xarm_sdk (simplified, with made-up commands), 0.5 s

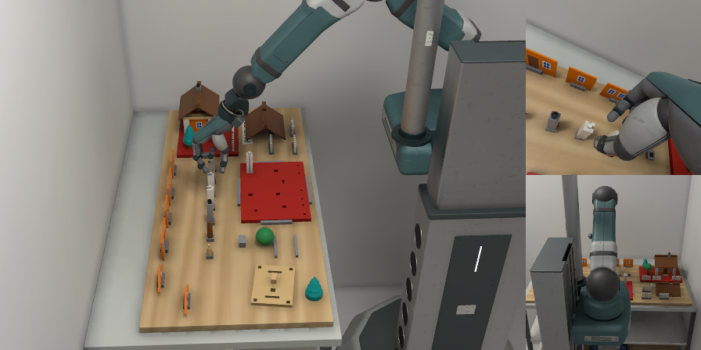R 20 622 131, -21 -10 -97, 27 95 -16, 14, tips 15 27 124, 15 68 125, 7 44 74. Base. Camera -1356 550 1118, 81 -3 -59, -4 -100 -1
arm.set_servo_cartesian([20.1, 622.1, 131.1, -170.8, -10.2, 162.7])
arm.set_gripper_position(126)
arm.move_thumb(15.3, 26.6, 124.4)
arm.move_index(15.1, 67.7, 125.4)
arm.move_middle(6.6, 43.8, 74.1)
base.move(0.0, 0.0, 0.0)

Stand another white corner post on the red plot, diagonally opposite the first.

arm.set_servo_cartesian([4.9, 632.3, 82.4, -179.8, -2.9, 179.6])
arm.move_thumb(15.4, 26.7, 124.4)
arm.move_index(14.5, 68.3, 125.3)
arm.move_middle(6.6, 43.9, 74.3)
base.move(0.1, 0.0, 0.0)
